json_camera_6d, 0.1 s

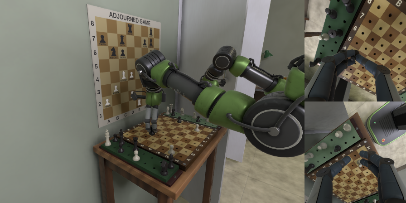R 249 35 746, 2 97 25, 42 22 -88, 22, tips 0 -20 146, 12 19 147, -12 19 147. L 2 98 611, -4 98 17, 22 -16 96, 0, tips 0 9 143, 12 -9 146, -12 -6 145. Base. Camera 327, 0 -96 -28
{"right": {"position": [0.249, 0.035, 0.746], "rotation": [0.906, -0.123, 0.405, 0.423, 0.220, -0.879], "gripper": 0.022, "thumb": [0.000, -0.020, 0.146], "index": [0.012, 0.019, 0.147], "middle": [-0.012, 0.019, 0.147]}, "left": {"position": [0.002, 0.098, 0.611], "rotation": [-0.975, -0.079, 0.208, 0.218, -0.161, 0.962], "gripper": 0.000, "thumb": [0.000, 0.009, 0.143], "index": [0.012, -0.009, 0.146], "middle": [-0.012, -0.006, 0.145]}, "base": [0.000, 0.000, 0.000]}

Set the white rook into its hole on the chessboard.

{"right": {"position": [0.293, 0.037, 0.781], "rotation": [0.942, -0.092, 0.321, 0.334, 0.259, -0.906], "gripper": 0.022, "thumb": [0.000, -0.020, 0.146], "index": [0.012, 0.019, 0.147], "middle": [-0.012, 0.020, 0.147]}, "left": {"position": [0.002, 0.090, 0.671], "rotation": [-0.975, -0.082, 0.208, 0.219, -0.166, 0.961], "gripper": 0.000, "thumb": [0.000, 0.008, 0.143], "index": [0.012, -0.008, 0.145], "middle": [-0.012, -0.008, 0.145]}, "base": [0.000, 0.000, 0.000]}
